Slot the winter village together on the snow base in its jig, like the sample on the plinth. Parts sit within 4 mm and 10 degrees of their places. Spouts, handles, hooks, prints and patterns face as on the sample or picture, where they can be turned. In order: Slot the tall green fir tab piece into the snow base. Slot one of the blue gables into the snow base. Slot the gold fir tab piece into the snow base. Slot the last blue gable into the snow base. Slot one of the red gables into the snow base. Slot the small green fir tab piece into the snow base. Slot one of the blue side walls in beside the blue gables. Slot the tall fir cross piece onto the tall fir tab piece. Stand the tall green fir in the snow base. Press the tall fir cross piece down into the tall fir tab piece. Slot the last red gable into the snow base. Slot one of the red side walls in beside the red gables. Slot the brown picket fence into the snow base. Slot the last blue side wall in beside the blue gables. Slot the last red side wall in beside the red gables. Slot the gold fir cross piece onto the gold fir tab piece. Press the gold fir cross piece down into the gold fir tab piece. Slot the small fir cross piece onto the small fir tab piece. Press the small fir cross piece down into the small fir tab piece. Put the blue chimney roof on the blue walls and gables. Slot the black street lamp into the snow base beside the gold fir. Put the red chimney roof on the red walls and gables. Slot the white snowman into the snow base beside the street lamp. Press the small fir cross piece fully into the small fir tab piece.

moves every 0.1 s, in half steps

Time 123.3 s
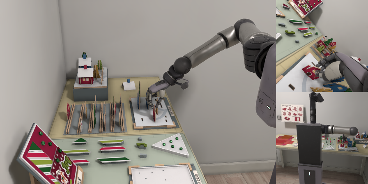C526 R520635501493600497401493491007t512529604i521549606m504549605r492536547e610561526

R488432493t501497500i499504500r500499504
R456440485501498498500r500499505
R421462477502496497500r500499504
R386488469503494492500m501500500r500499504
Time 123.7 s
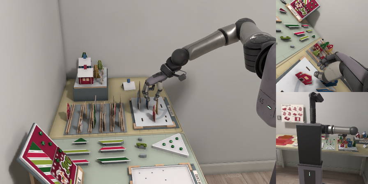C526 R516626499494600497401493490014t512526604i520553606m505552605r492535553e608561526

R370506464503494492500
R371514463503494492500
R380516464504494495500
R398518470504494495500
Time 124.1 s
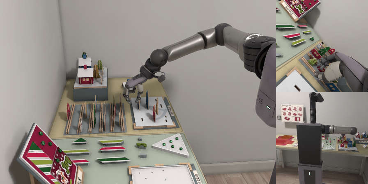C526 R496628494498600498401498487014t512526604i520553606m506552605r492534555e587566525

R414520475
R440526481504498498500e435524477
R462528487503498500500e457520484
R483522493e477514491
